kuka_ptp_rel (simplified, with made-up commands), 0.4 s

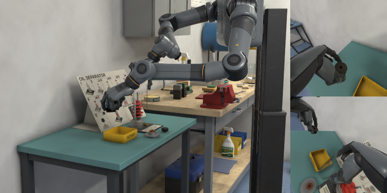R joints 77 23 -96 101 33 -73 105, 522 128 235, 0 1 -100, 99 11 0, 61, tips 17 9 124, 27 86 125, 6 87 124, -13 41 57. L joints 7 39 -17 94 26 -47 66, 634 322 174, 22 -45 -86, -85 -53 6, 21, tips 17 -21 123, 26 -72 125, 6 -45 63, -14 -43 56. Torso joints 890. Base. Camera 445 1897 502, 3 -98 -17, -100 -3 0

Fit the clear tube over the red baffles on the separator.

R: PTP_REL {A1 2.14, A2 12.95, A3 4.92, A4 12.79, A5 5.14, A6 -8.02, A7 2.91}
R: GRIP(46.5)
R: SET_ring({ring_x -0.1, ring_y 1.0, ring_z -0.8})
L: PTP_REL {A1 0.02, A2 -0.02, A3 -0.02, A4 0.10, A5 -0.10, A6 -0.11, A7 0.08}
L: GRIP(6.0)
